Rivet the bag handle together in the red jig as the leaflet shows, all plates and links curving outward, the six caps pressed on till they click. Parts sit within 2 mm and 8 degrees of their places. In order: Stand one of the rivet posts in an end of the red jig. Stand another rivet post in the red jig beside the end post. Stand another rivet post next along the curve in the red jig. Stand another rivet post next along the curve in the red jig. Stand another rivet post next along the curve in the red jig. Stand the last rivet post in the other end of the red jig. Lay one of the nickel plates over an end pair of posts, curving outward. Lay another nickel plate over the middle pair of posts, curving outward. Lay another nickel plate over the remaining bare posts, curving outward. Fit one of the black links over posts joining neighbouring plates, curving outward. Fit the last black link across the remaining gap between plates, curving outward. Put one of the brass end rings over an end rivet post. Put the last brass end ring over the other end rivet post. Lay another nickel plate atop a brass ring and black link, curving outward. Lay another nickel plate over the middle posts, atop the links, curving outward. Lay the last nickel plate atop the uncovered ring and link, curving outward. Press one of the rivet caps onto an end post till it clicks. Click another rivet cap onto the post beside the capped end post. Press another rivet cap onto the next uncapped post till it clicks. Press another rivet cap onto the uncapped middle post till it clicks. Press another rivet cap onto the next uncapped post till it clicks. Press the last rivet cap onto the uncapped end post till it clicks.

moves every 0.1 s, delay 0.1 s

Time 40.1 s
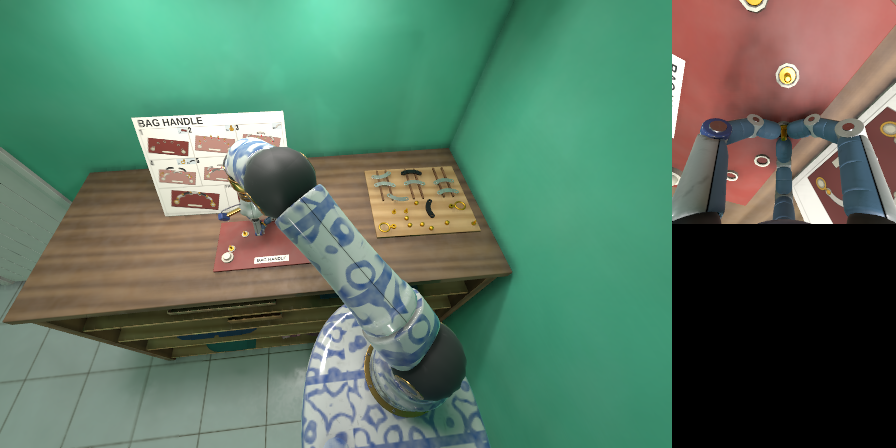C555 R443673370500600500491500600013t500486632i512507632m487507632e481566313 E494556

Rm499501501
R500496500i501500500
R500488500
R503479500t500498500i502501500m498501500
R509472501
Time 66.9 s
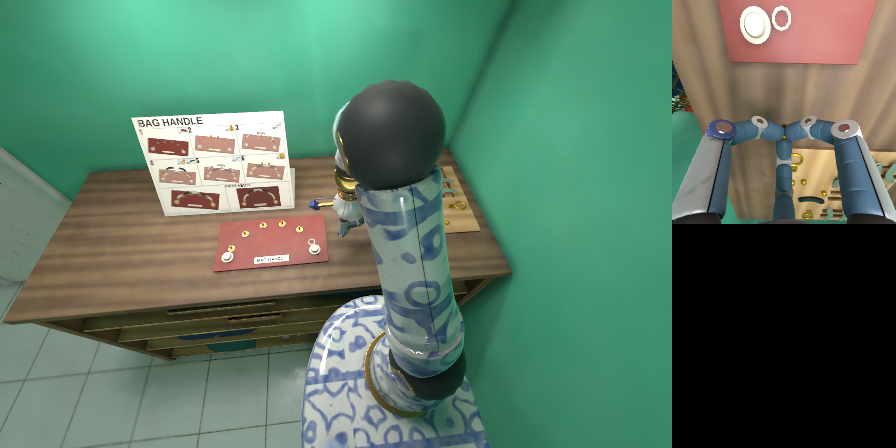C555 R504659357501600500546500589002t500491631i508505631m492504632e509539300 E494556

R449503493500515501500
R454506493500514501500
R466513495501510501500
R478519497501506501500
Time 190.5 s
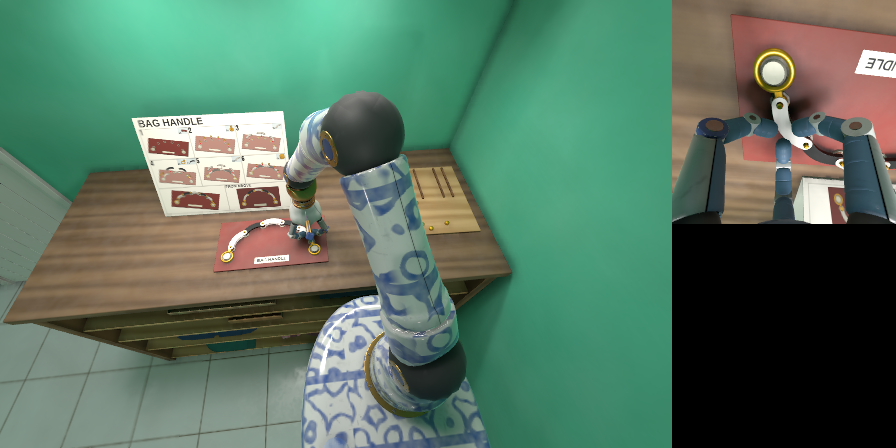C555 R480672362500600501405500532017t500483632i516509632m487507632e507549315 E494556

Rt500497500i503502500m497502500
Rt500496500i503502500m496502500
Ri501500500
Rm497502500
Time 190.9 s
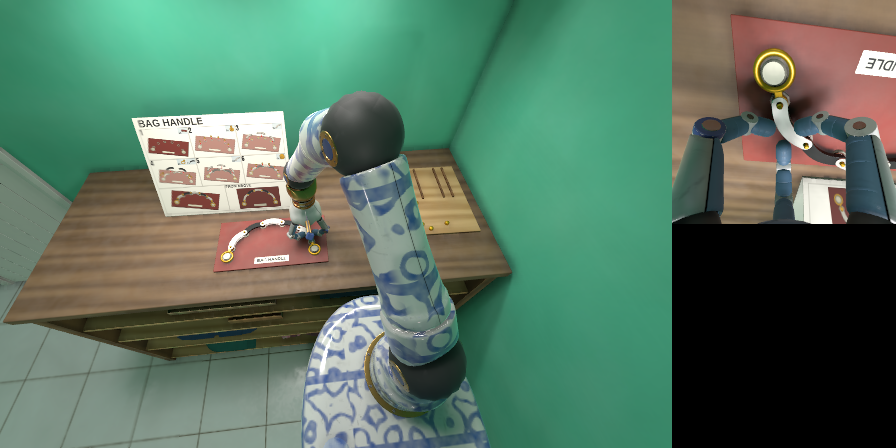C555 R480672362500600501405500532024t500480632i519511632m483509632e507549315 E494556

Rt500499500
R500499500t500499501i500500501
R500493500
R501485500t500503500i498499500m502499500
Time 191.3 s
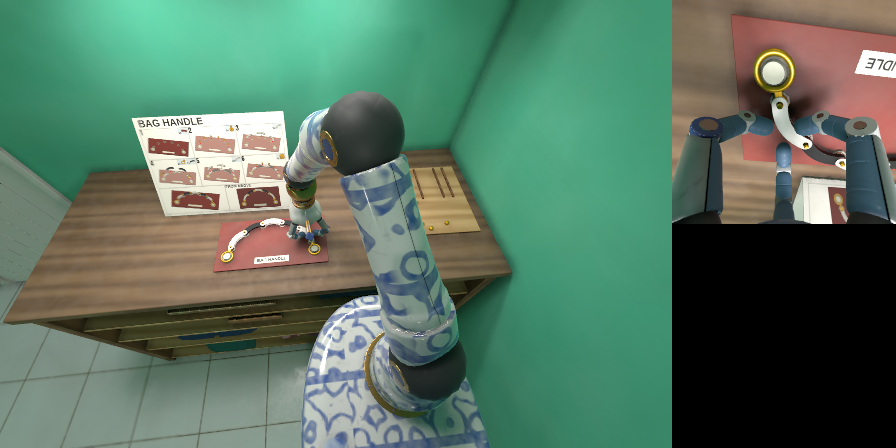C555 R480671362500600501405500532027t500478633i519511633m481510632e508549314 E494556

R506477500500501500500t500502499i499499499m501500499
R514474501500502500500t500503499i496498498m504498499
R527480503499507500500t500503500i497498500m503499500
R539488504499512500500t500501500i498499500m501499500e515490491
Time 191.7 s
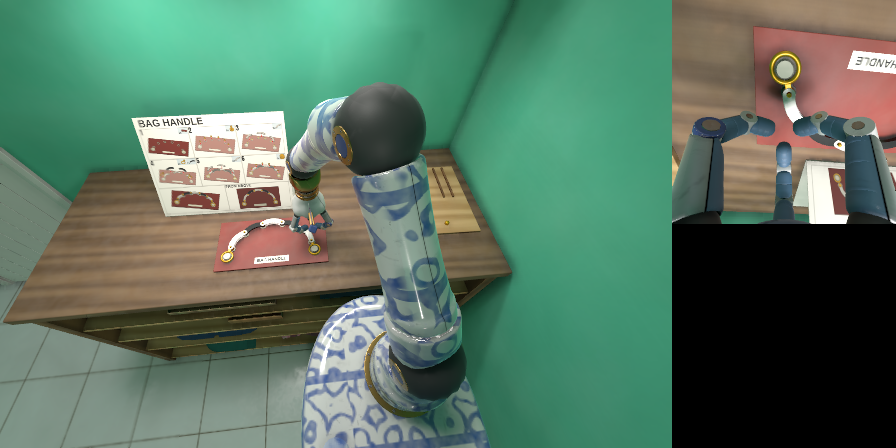C555 R486661362500600500407499537021t500482632i516509632m484509631e513543310 E494556

R547494505500515500500t500500501i500500501m500500501
R550497504500516500500t500500499i499499500m501499500
R552499505500516499500t500502499i497498499m503498499
R553500505500516499500t500501500i499500500m501500500
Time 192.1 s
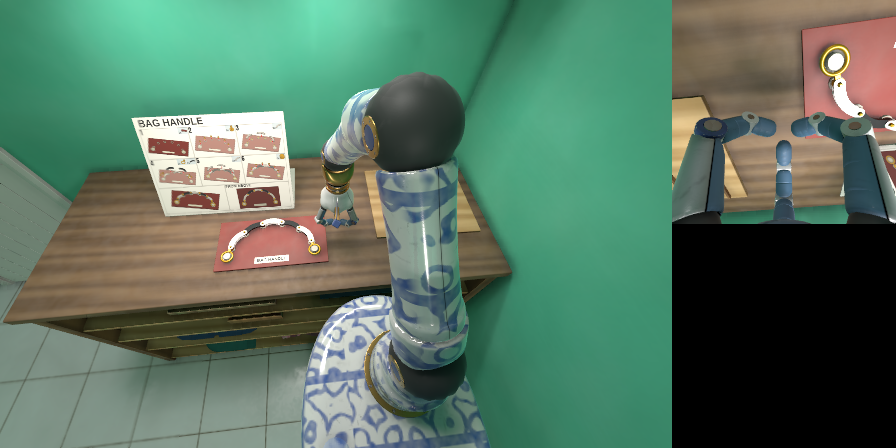C555 R507660364499600501418499557018t500482632i514508632m485508632e520540307 E494556

R553500505500516499500t500502500i497499499m503499499
R553499505499516500500t500500501i501501501m499501501
R554500505499516500500
R553500504500516499500
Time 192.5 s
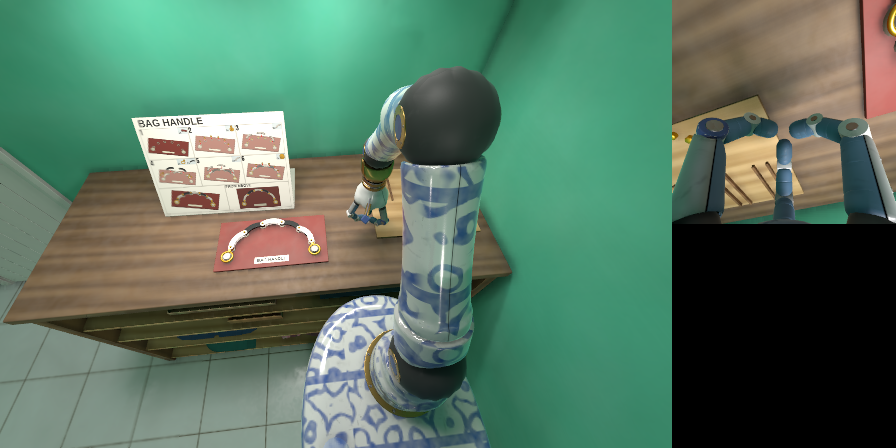C555 R530659366499600500434499575017t500484632i514508632m486508632e529540309 E494556

R553500504500516499500
R553500505500516499500
R554500505500516500500
R553500504500516500500
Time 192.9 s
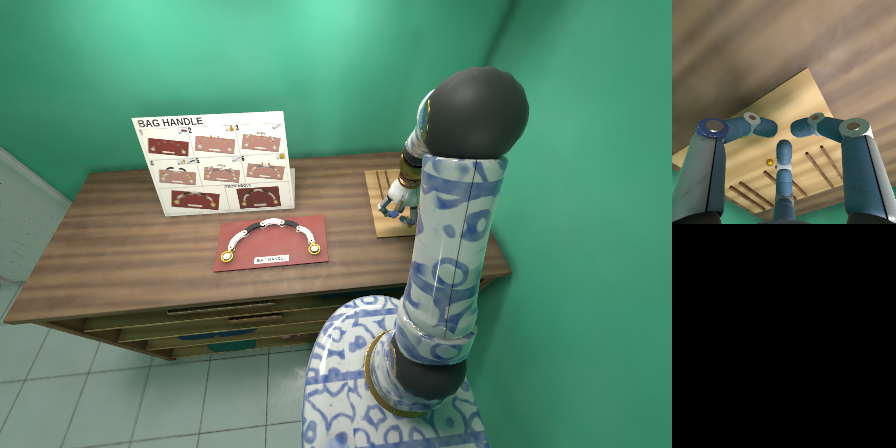C555 R553659367499600500454500589018t500483632i514509633m485509632e536541311 E494556

R553500505500516499500
R553500505500516499500
R552501505501516499500
R549502504501515499500e516512512
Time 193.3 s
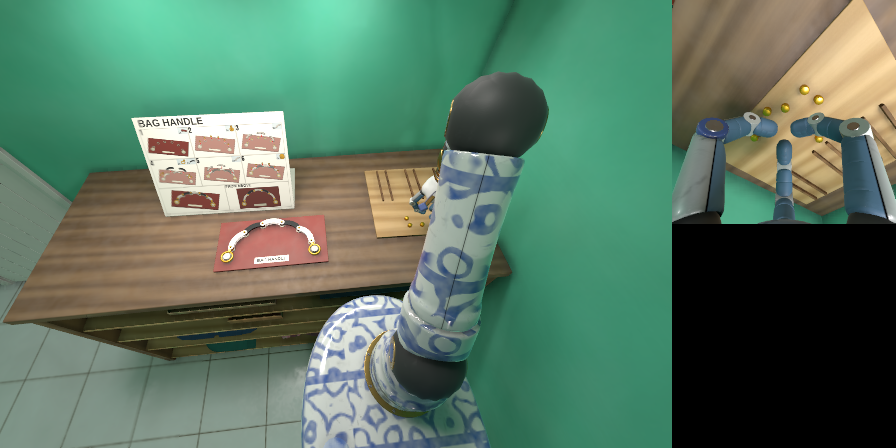C555 R576660369499600500477500597018t500483632i514509633m485509632e545545316 E494556

R540504504500512500500e513512512
R530507503500509500500
R517510501
R506510500
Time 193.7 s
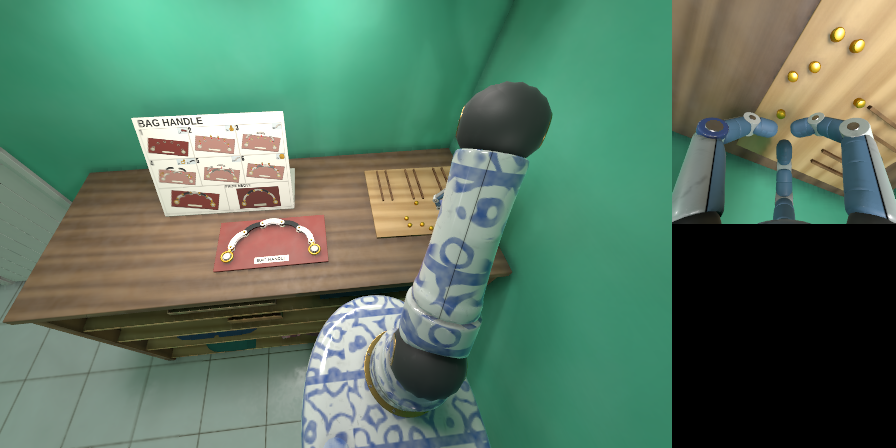C555 R589663370499600500490500599018t500483632i514509633m485509632e550550320 E494556

R500506500
R500503500
hold
hold
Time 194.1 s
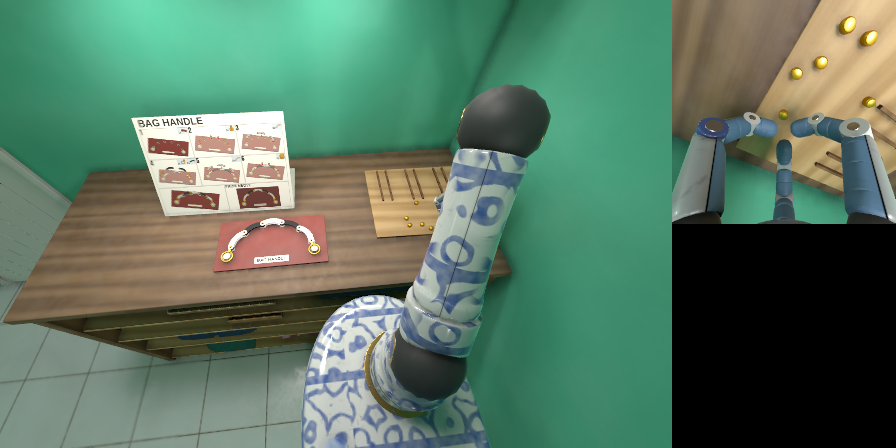C555 R589664370500600500490500599018t500483632i514509633m485509632e551551321 E494556

hold
R499505500
R499511499
R500516499
R500518500
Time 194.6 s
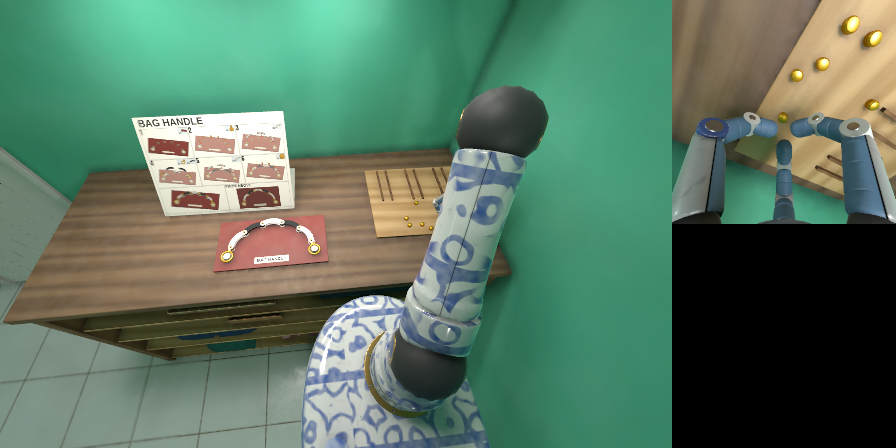C555 R589668370500600500490500599018t500483632i514509633m485509632e551553323 E494556

R500515500
R500509500t500503500i498498500m502499500
R500505500t500505500i496497500m504497500
hold
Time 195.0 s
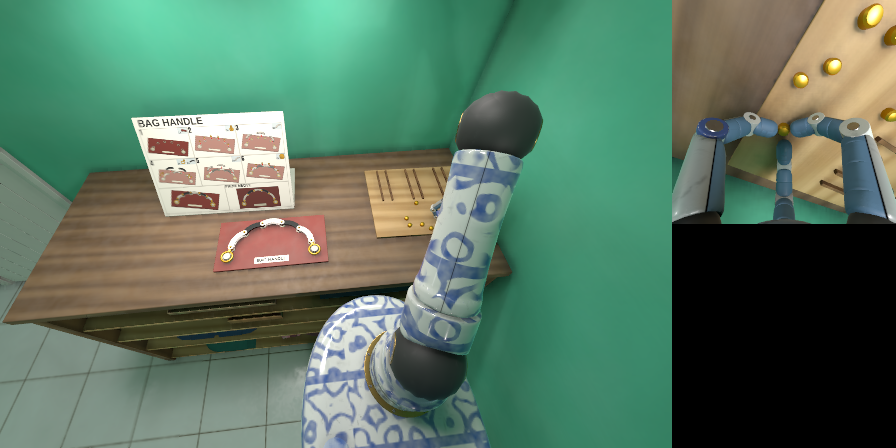C555 R589673370500600500490500599016t500485632i514508633m486508632e553555325 E494556

Rt500504500i496498500m504497500
Rt500499500i499500500m501500500
Rt500501499i497498498m503499498
Rt500503497i495497496m504498496
